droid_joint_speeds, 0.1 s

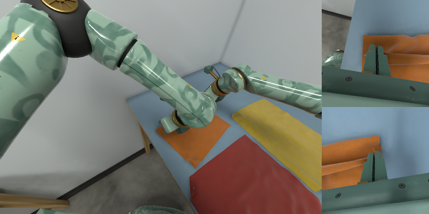R joints 92 42 -90 98 -127 66 -12, 606 -141 883, 40 31 -86, 78 -61 14, 2. L joints 123 -8 -122 103 119 -93 -8, 440 9 885, 33 35 -88, 64 -76 -6, 2. Torso joints 256. Base. Head 6 49. Camera 179 7 1287, 66 7 -75, 10 -100 0

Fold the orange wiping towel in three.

[-0.18, 0.21, -0.05, 0.16, -0.08, -0.27, -0.17, 0.99, -0.18, -0.29, -0.08, -0.14, -0.06, -0.03, -0.01, 0.99, 0.000, 0.000, 0.000, 0.00, 0.00, 0.00]
